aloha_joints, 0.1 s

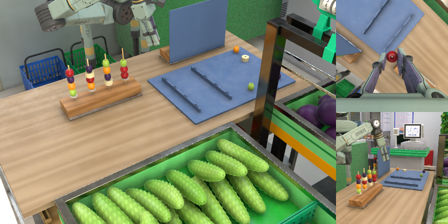R joints 59 102 -51 120 -63 99 15, 594 72 220, 17 25 -95, 83 -55 0, 27. Torso joints 589. Base. Camera 1928 -241 934, -76 21 -61, 27 96 -1
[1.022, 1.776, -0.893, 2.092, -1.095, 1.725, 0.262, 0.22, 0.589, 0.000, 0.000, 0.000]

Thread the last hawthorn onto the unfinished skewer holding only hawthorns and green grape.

[1.225, 1.791, -0.879, 2.066, -1.018, 1.737, 0.067, 0.19, 0.590, 0.000, 0.000, 0.000]
